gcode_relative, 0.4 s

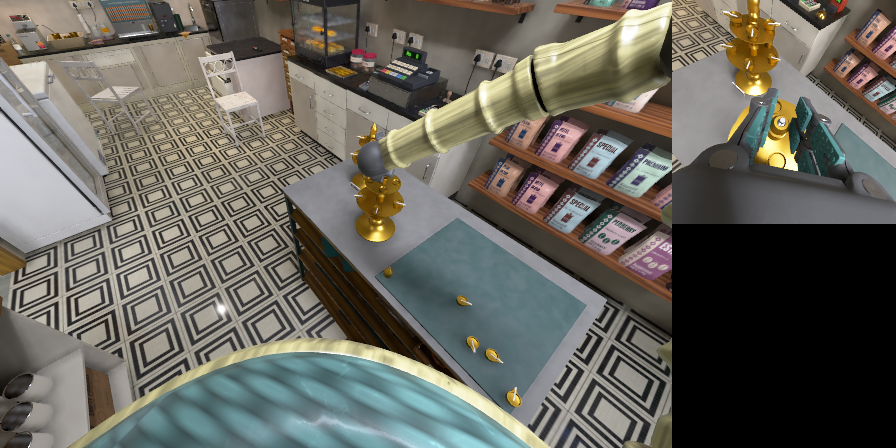R 824 148 1153, 79 1 -62, 1 -100 0, 26. Base. Camera 123 30 1643, 62 26 -74, 39 -92 0

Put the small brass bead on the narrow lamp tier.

G91 G1 X-0.7 Y0.1 Z-2.7 A0.0 B0.0 C0.0 S20.0
